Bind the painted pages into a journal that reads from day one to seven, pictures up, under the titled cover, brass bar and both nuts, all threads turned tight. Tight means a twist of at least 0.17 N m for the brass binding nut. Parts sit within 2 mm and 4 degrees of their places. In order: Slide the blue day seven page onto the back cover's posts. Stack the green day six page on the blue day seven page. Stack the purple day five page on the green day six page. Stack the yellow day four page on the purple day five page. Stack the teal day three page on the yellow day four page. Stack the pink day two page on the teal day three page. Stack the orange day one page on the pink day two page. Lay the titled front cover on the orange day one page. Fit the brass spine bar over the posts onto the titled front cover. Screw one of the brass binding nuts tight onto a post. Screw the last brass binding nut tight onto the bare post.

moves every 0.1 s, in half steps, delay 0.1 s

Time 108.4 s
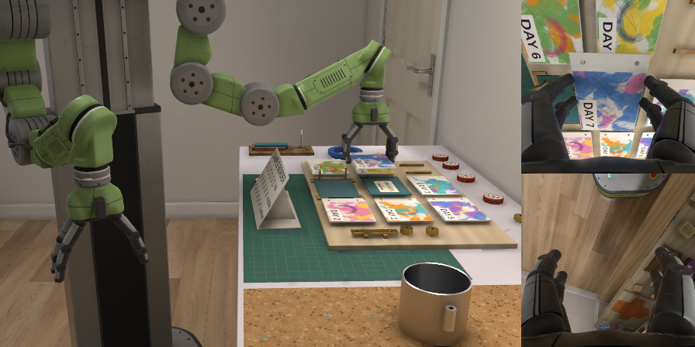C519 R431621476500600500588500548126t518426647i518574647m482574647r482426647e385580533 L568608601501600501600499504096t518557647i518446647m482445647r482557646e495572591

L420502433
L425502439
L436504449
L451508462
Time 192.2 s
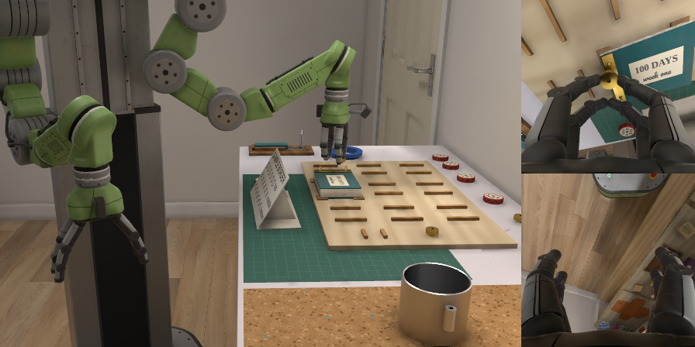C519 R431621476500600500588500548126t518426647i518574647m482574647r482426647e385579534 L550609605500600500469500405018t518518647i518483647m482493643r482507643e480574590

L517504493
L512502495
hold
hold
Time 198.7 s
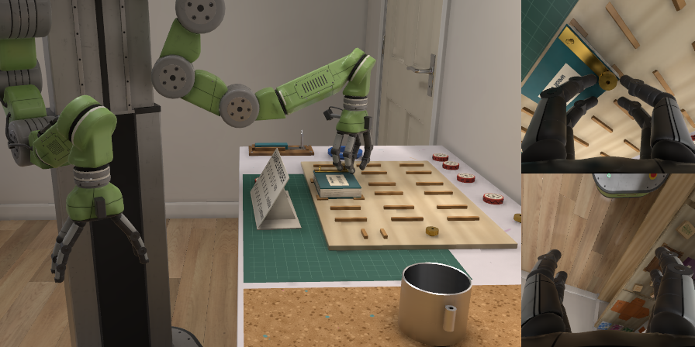C519 R431621476500600500588500548126t518426647i518574647m482574647r482426647e385580533 L561613600499600500559500581031t518524647i518476646m482477646r482523647e488572590

L501498517500384500500e505502506
L497498518500384500500e503500505
L494498519500384500500e497498503
L488498517501384498500e492498504
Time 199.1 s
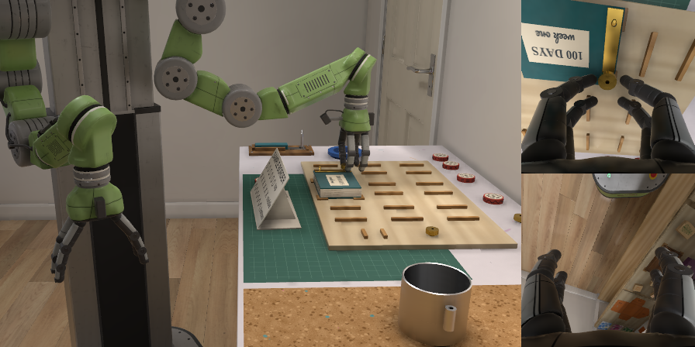C519 R431621476500600500588500548126t518426647i518574647m482574647r482426647e385580533 L561613603499600500476500597031t518524647i518476646m482476647r482523647e489572591

L485498514501382498500e491502501
L484498512500382500500e489504501
L481500507500384500500e487502500
L480500504500384500500e484500499
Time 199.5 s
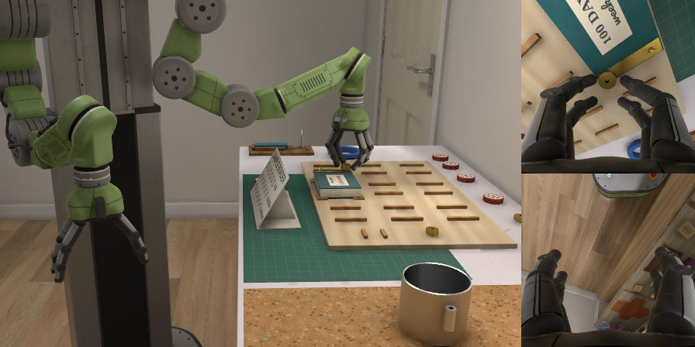C519 R431621476500600500588500548126t518426647i518574647m482574647r482426647e385580533 L558613607500600500406500535031t518524647i518476646m482476647r482523647e486572592

L481500500498384499500e482500497
L482500497500384500500e484504497
L483500495500392500500
L489498495500432500500
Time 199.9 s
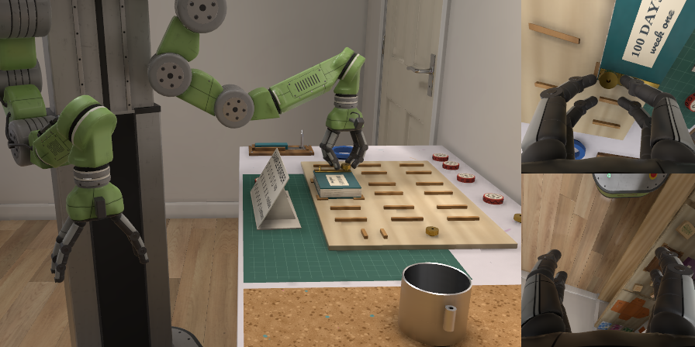C519 R431621476500600500588500548126t518426647i518574647m482574647r482426647e385580533 L555613606500600500412500452031t518524647i518476646m482476647r482523647e483574591

L494498498500474500500
hold
hold
Lt500497500i500502500m500503500r500497500
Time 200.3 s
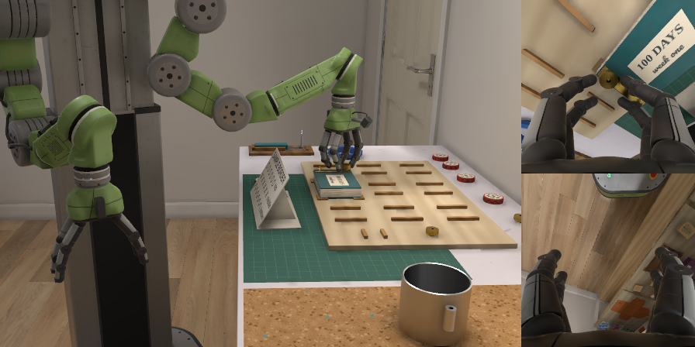C519 R431621476500600500588500548126t518426647i518574647m482574647r482426647e385580533 L554613606500600500424500434031t518524647i518476646m482476647r482523647e482574591

Lt500495500i500508500m500505500r500495500
L500498500t500495500i500509500m500505500r500494500
Lt500495500i500504500m500505500r500494500
Lt500499500i500499500m500505500r500495500
Lt500498499i500503499m500502499r500497499
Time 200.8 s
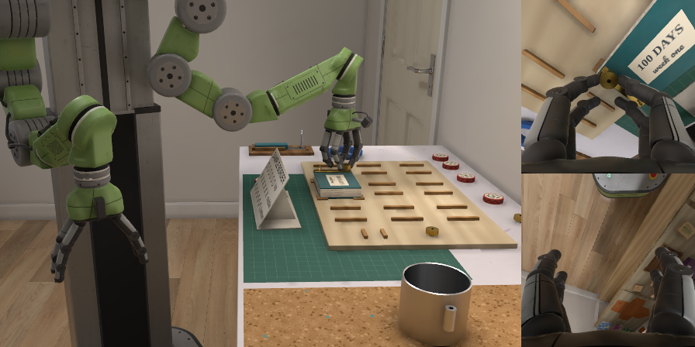C519 R431621476500600500588500548126t518426647i518574647m482574647r482426647e385580533 L554613606500600500424500435021t518519647i518482647m482482647r482516647e482574591

Lt500494498i500510497m500507497r500493497
Lt500490496i500515495m500511495r500488495
L499500502500508500500t500489496i500516494m500511495r500489495
L505498506500550500500t500488496i500516494m500508497r500492497
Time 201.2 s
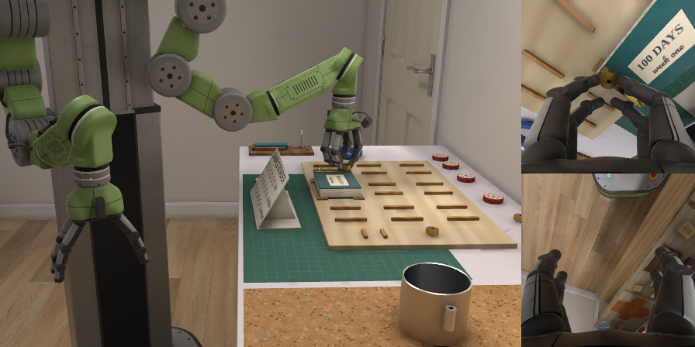C519 R431621476500600500588500548126t518426647i518574647m482574647r482426647e385580533 L554613606500600500424500435019t518518646i518483646m482489644r482509644e482574591

L512498508500594500500
L515498507500614500500t500489496
L516498503500616500500
L515500498500618500500
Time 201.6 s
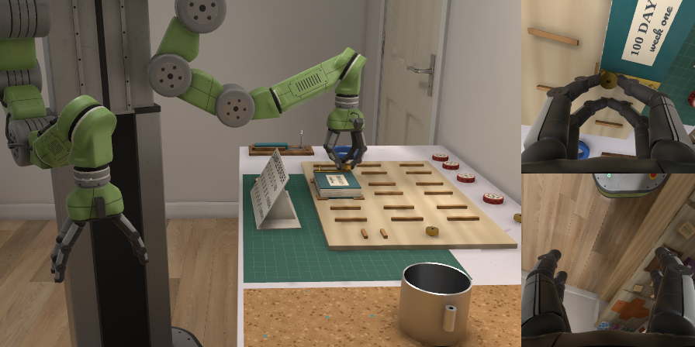C519 R431621476500600500588500548126t518426647i518574647m482574647r482426647e385580533 L556613607499600500401499486018t518517646i518483646m482493643r482506643e484571591

Re500502500 L514500496498618499500e506474500
L513498492498618499500
L510498488501618498500
L507498485501618498500e503498497
